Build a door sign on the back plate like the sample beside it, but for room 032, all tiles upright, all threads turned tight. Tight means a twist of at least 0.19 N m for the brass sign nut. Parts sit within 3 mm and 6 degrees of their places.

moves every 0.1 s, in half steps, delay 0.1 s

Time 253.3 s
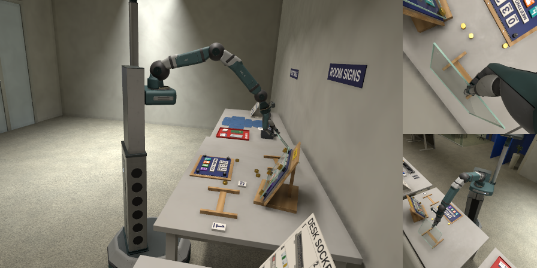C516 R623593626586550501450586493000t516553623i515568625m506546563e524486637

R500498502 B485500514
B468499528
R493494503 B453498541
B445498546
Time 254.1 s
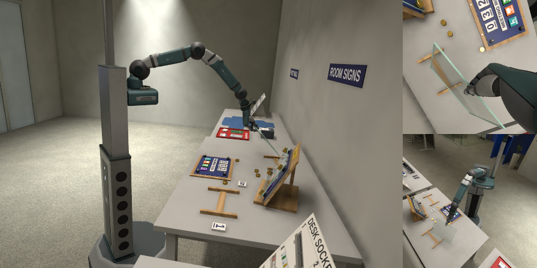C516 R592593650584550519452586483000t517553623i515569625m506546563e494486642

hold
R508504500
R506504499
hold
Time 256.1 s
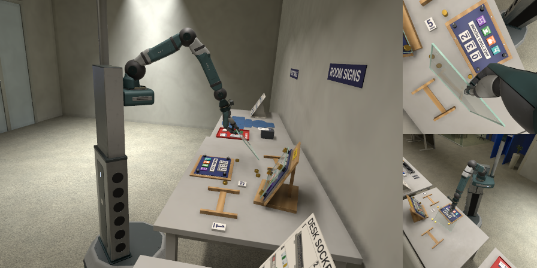C516 R560593623586550506451586490000t516554623i515569625m506545563e482467629

R421500444500512500500
R418498448500512500500
R416498451500512500500
R413498455500512500500
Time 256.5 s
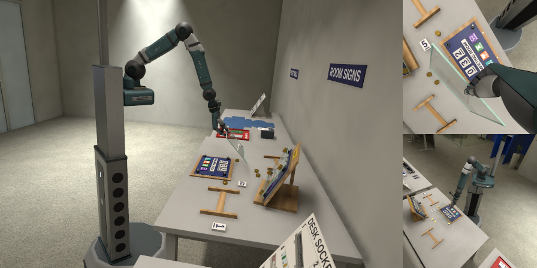C516 R544593613586550498450586494000t516554623i515569625m506545563e477461623

R415500457500512500500
R423508465500510500500
R436518471500510500500
R459528482
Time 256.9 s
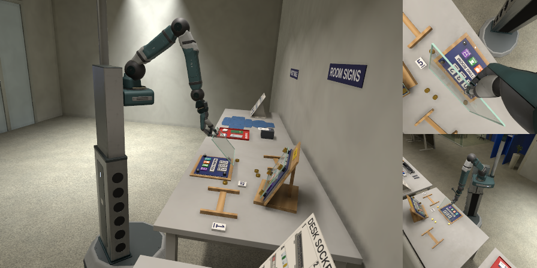C516 R528595606586550492449586498000t516554623i515569625m506545563e475459619

R480532490
R494522497
hold
hold
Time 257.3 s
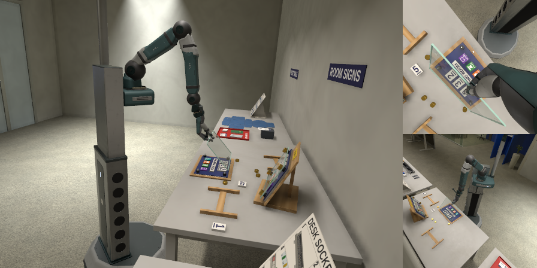C516 R526599604586550491449586499000t516554623i515569625m506545563e477462617

R498498500
hold
hold
R500498498
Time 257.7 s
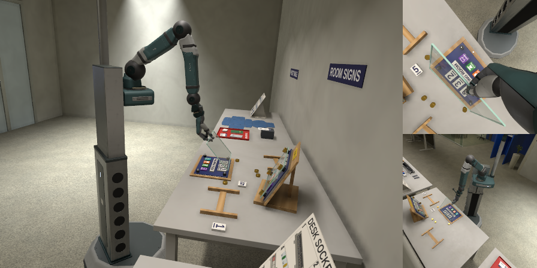C516 R525599604586551491449586499000t516554623i515569625m506545563e477462617

hold
hold
hold
R502514500500500498500
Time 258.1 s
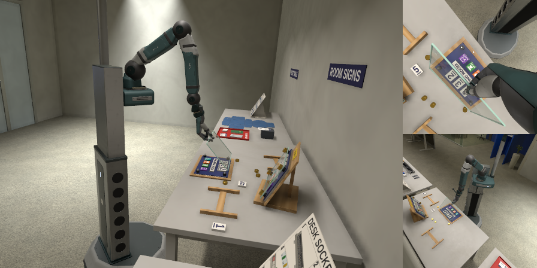C516 R525599604586551491449586499000t516554623i515569625m506545563e477462617

R504530499
R504538499
R504534499
R496528501500500498500
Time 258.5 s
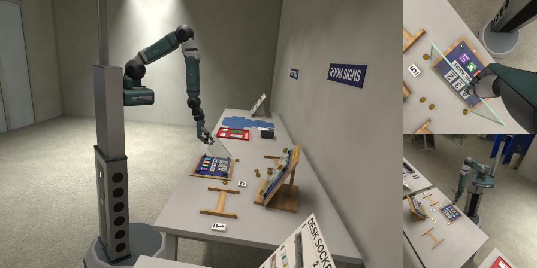C516 R527606604586550491450586499000t516554623i515569625m506545563e481468616

R489524502499502496500
R483526503499502494500
R477530504499500494500
R471534505498500491500
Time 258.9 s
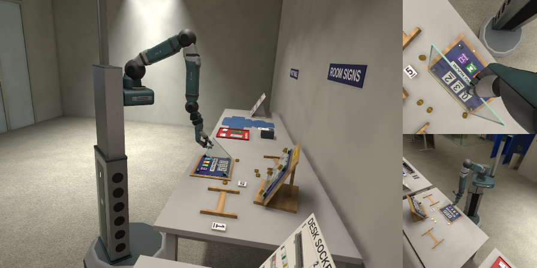C516 R524612604588547490452588499000t516554622i515569625m506545563e485474615

R468536506498500489500
R470540507496500487500
R473542505496500487500
R477542504496500487500
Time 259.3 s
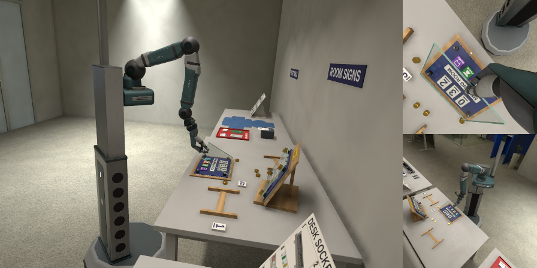C516 R518619606591539489460592497000t516555622i515568625m506545563e490484614

R481536504498500487500
R487522504
hold
R498500500500500500500
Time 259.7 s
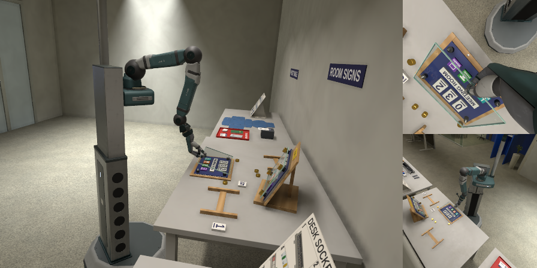C516 R516624606593534489465594496000t516555622i515569625m506545563e492492614

hold
hold
R495498503
R493496507
R493496507
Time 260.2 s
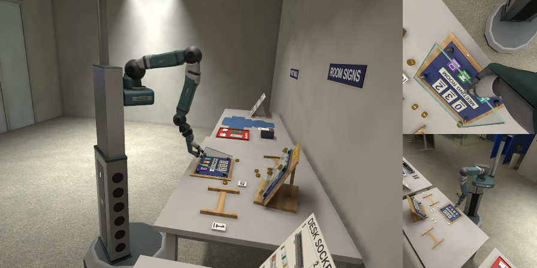C516 R515624607593534489465594496000t516555622i515569625m506545563e492492614

R493496503
R494500499
R496502497
R496504497
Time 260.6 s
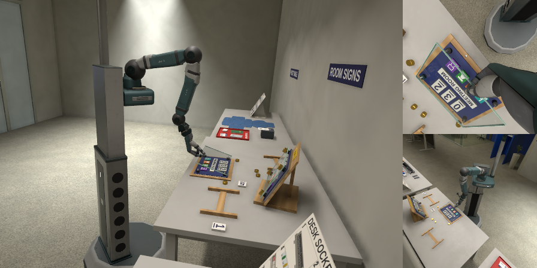C516 R514624607593534489465594496000t516555622i515569625m506545563e492492614

R498502498
R498502498
hold
hold
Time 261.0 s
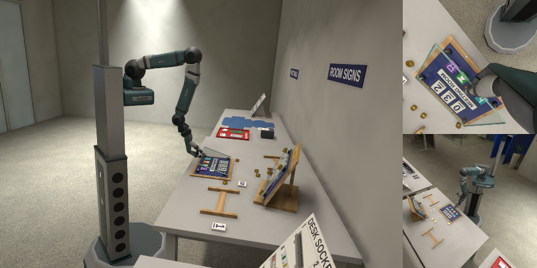C516 R513624606593534488465594496000t516555622i515569625m506545563e492493614

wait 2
R498510500
R496522501500500498500
R495528503499500496500
R496526501
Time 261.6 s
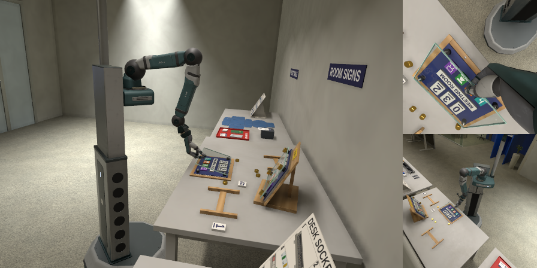C516 R513627607594533488466594496000t516555622i515569625m506545563e494498614

R496524501498500498500
R496520501498500498500
R498518502
R498514500
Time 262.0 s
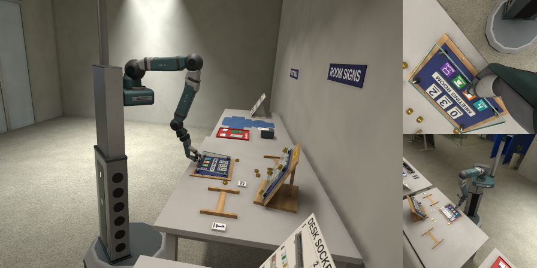C516 R512632607594531489468595495000t516555622i515569625m506545563e495503613

R500510500
R498508500
R498506500
hold
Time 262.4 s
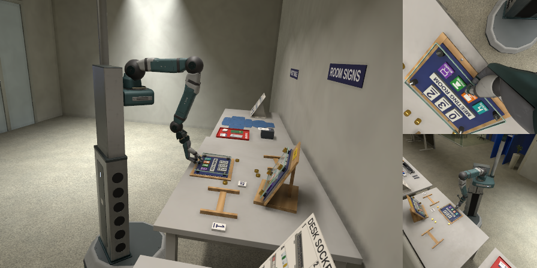C516 R512634607594531489468595495000t516555622i515568625m506545563e495505613

R500502500
hold
Rt500509496i501491498
Rt500503499i500497500
R500500500t500499500i500501500
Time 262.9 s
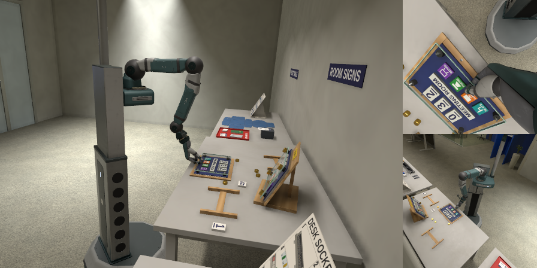C516 R512634607594531489468595495000t516555622i515568626m506545563e495505613

Rt500497500i500503500
Rt499495499i500506499
Rt499478500i500511500m500498503
Rt500475500i500513500m500497505
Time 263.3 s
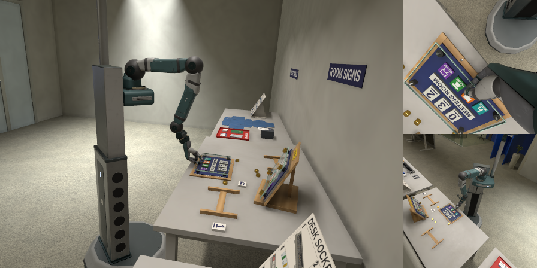C516 R512634607594531488468595495000t516547622i515569625m506544564e495505613

Rt499478502i500515500m500498508
Rt499489502i500515500m500500506
R498504500500500500500i500516500m500501505
Ri500517500m500500502
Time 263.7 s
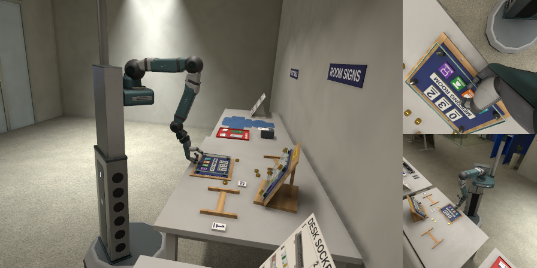C516 R512633607594531488468595495016t515526624i515572625m506543572e495504613

R498504500i500518500m500501502
R494504501i500519500m500501502
R483506503i500520499
R469508504i500520499
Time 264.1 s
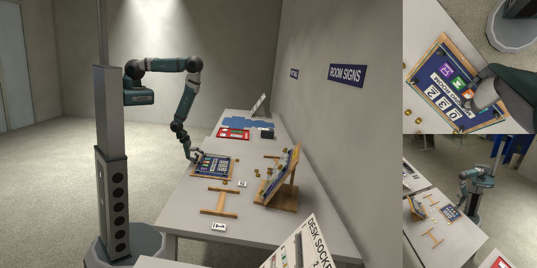C516 R512633607594531488469595495018t515526624i516574625m506544574e495504613

R458508506i499520499
R458504508i499520499
R458486508
R462466509500502500500i498516499
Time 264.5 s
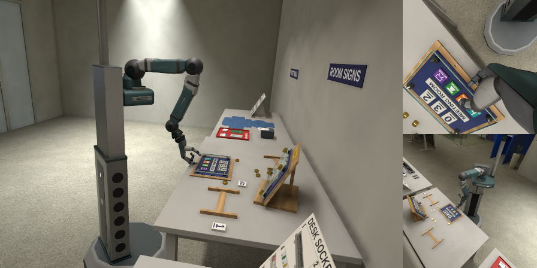C516 R504632608594531488468595495023t515526624i516585625m506544574e495506613

R462450507i498510499
R470448507i499490501
R483464503i500481501
Ri501479501
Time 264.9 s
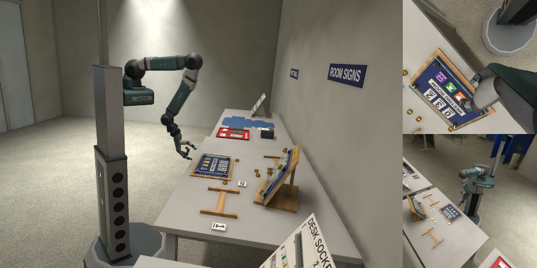C516 R498623609594531488468595495023t515526624i514584625m506544574e494499613

Ri501484500
Ri500490500
Ri500494500
Ri500498500
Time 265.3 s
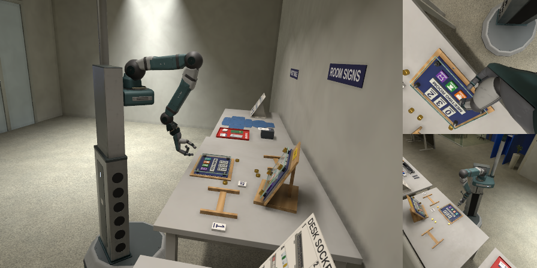C516 R498623609594531488468595495015t515526624i515568626m506544574e494499613

Rt500496501i501505501m500500504
Rt500484502i501517502m499504521
Rt500471501i504528501m498526543
Rt500468498i507530498m499552544
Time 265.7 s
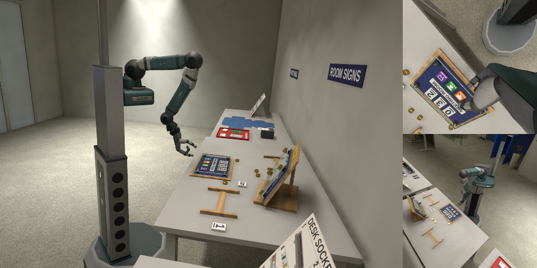C516 R498623609594531488468595495040t515511627i517585628m505548598e494499613

Rt501477496i507520496m500552527
Rm502538507
Rm502518500
hold
